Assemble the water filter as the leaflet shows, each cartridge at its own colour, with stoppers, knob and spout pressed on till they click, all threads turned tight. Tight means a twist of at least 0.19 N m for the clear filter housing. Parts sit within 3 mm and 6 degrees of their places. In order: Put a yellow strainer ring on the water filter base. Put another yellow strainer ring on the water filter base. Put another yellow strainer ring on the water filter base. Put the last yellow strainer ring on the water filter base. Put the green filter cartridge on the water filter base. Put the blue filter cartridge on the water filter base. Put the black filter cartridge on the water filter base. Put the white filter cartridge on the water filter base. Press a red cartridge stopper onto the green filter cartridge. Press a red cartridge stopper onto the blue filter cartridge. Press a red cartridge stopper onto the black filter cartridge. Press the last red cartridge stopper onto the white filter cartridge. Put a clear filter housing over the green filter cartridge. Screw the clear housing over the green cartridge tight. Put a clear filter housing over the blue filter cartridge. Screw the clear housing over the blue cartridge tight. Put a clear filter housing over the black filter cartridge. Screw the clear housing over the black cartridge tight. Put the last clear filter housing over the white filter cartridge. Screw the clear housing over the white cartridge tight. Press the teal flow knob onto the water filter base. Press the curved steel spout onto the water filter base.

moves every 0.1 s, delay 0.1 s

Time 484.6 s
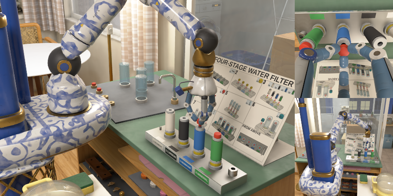C523 R542626496500600501496499600016t500484646i514508646m487508646e484526540

R500504500
hold
R500501500
hold
hold
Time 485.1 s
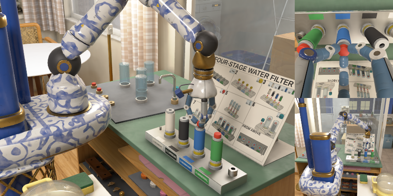C523 R542628496500600501496499600016t500484646i514508646m487508646e485527540

R499501500t500511494i485491491m515492491
R499504500t500517491i479487486m521489486
R500506500i478487486m522488486
R501507500t500517491m522488486
R500507500i478487486
R500510500
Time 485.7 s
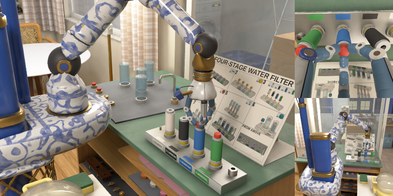C523 R542629496500600501496499600015t500484645i514508646m487508646e486527540

R500512501
R500513501
hold
R500511501
R500504501
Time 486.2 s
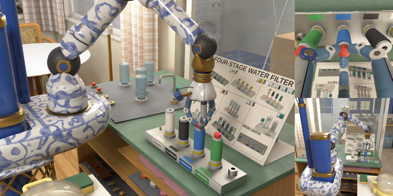C523 R542630496501600500496500600015t500485645i514508645m487508645e486527540

R500497501
R500495501
R500494500
R500495500
hold
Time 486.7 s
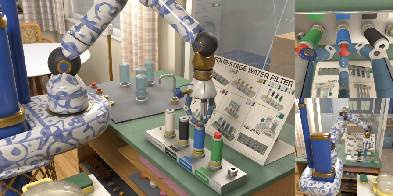C523 R542628496500600501496499600015t500484645i514508646m487508646e485527540

hold
hold
R500503500t500509496i488493494m512493494
R500506500t500499500i499500500m501500500e504503502
Ri501500500m499500500e503503502
R500501500t500499500i501501500m499501500
